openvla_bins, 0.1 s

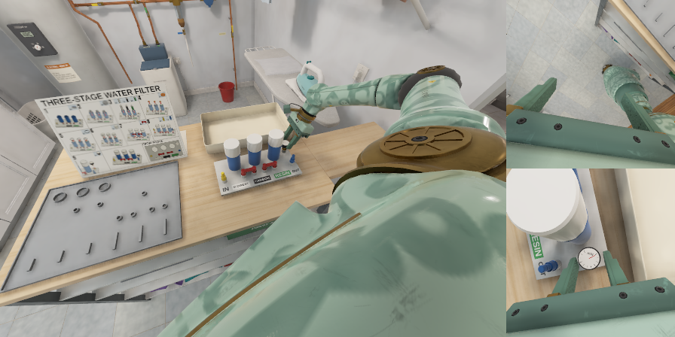R 146 -113 728, -40 65 65, -29 -76 59, 42. L -527 302 72, 0 61 79, 73 -54 42, 110. Base. Head -43 52. Camera 575, 0 -61 -79

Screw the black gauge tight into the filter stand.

127 128 129 128 100 92 98 128 128 128 128 128 128 255 128 128 128 128 128
